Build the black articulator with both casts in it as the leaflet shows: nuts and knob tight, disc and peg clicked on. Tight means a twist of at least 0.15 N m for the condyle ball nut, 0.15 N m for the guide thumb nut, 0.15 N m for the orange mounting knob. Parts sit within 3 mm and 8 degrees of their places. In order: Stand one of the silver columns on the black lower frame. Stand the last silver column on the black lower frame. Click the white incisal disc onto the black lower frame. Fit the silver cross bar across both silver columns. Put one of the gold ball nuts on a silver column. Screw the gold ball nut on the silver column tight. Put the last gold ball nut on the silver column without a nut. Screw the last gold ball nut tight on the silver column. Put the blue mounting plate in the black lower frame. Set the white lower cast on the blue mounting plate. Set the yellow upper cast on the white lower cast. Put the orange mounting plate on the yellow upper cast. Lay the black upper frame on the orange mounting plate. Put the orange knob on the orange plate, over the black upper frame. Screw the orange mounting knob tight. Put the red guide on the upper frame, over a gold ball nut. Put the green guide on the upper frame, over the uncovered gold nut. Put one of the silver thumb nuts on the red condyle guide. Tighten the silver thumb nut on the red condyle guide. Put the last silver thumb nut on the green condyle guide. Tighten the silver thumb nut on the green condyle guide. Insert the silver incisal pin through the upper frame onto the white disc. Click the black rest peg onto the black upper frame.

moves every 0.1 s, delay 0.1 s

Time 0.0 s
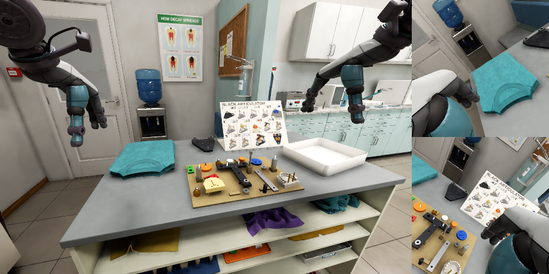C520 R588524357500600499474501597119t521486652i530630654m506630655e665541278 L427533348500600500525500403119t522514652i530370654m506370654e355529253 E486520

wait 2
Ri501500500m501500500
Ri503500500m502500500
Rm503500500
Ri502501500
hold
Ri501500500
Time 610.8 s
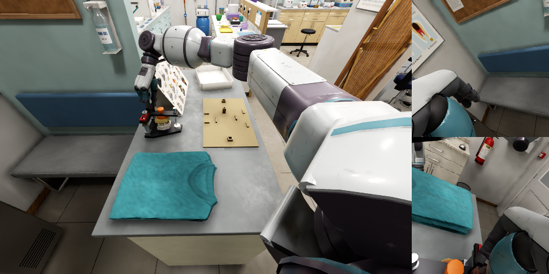C545 R439606404500600493463494407000t522544654i524573655m509556579e539546377 L362528300500600501573501432119t522514652i530370654m506370654e359547197 E453545

R500501500
hold
R501501500
hold
R501501501
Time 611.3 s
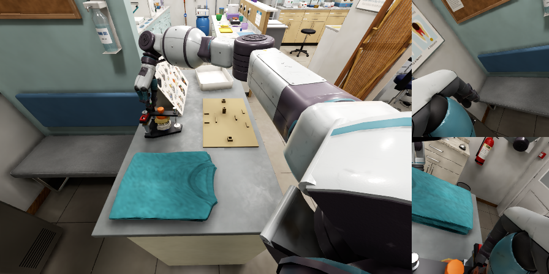C545 R440606404500600494463494407000t522544654i524573655m509556579e539546377 L362528300500600501573501432119t522514652i530370654m506370654e359547197 E453545

hold
R499501502
hold
R498502501
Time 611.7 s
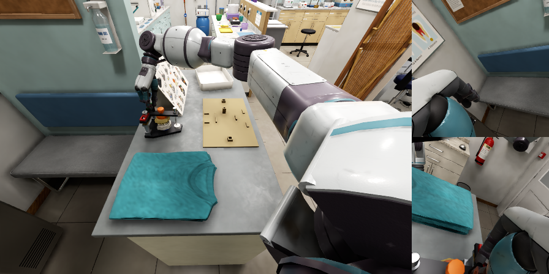C545 R440606404500600493463494407000t522544654i524573655m509556579e539546377 L362528300500600501573501432119t522514652i530370654m506370654e359547197 E453545

hold
R499501500
R499501499
hold
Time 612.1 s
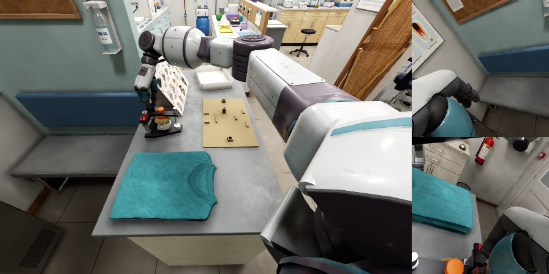C545 R439606404500600493463494407000t522544654i524573655m509556579e539546377 L362528300500600501573501432119t522514652i530370654m506370654e359547197 E453545

R500501499
R501501499
R501501499
hold
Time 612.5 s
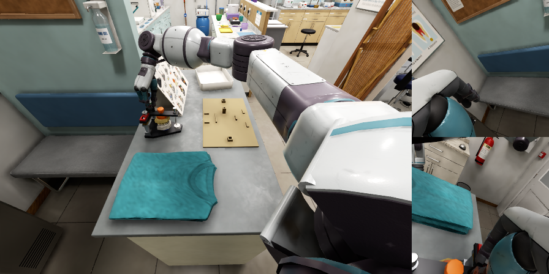C545 R439606404500600494463494407000t522544654i524573655m509556579e539546377 L362528300500600501573501432119t522514652i530370654m506370654e359547197 E453545

R500501501
hold
hold
Rt501514496i502486495
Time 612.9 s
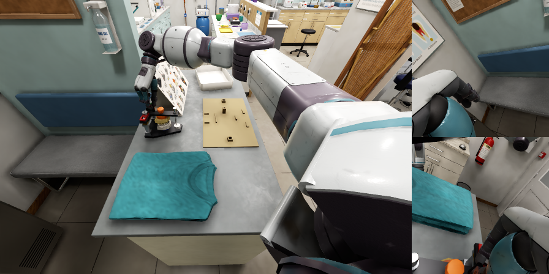C545 R439606404500600494463494407000t522544654i524573655m509556579e539546377 L362528300500600501573501432119t522514652i530370654m506370654e359547197 E453545

Rt503522492i504478491m500500501
Rt503529489i505472488
R500502500t504529488
R500503500t504530488i505472487m500500499
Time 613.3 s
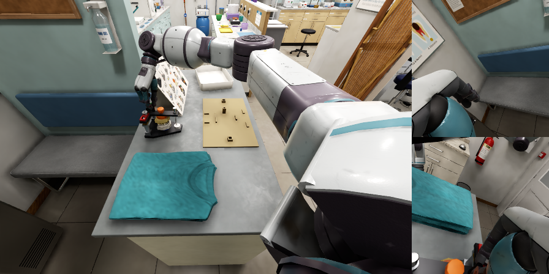C545 R439606404500600494463494407000t522545653i525572655m509556579e539546377 L362528300500600501573501432119t522514652i530370654m506370654e359547197 E453545

R500505500t505529489i503471487
R500505500
R500506501
R499507501
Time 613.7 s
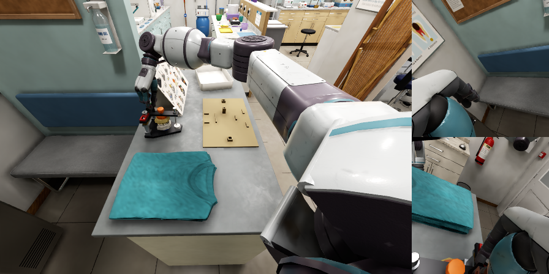C545 R439607404500600494463494407000t520545653i524572655m509556579e539546378 L362528300500600501573501432119t522514652i530370654m506370654e359547197 E453545

R499508501
R499509500
R500509501
R500509501
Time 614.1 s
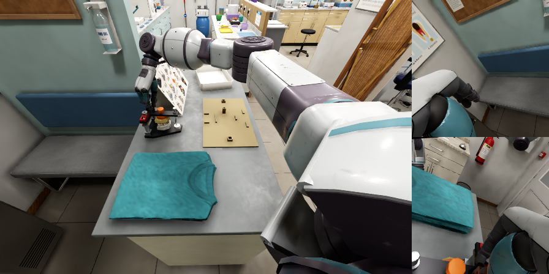C545 R439608404500600494463494407000t520545653i524572655m509556579e539547378 L362528300500600501573501432119t522514652i530370654m506370654e359547197 E453545

R499509501t508529489i505472488
R499510500
R499511501
R499502502t504530488
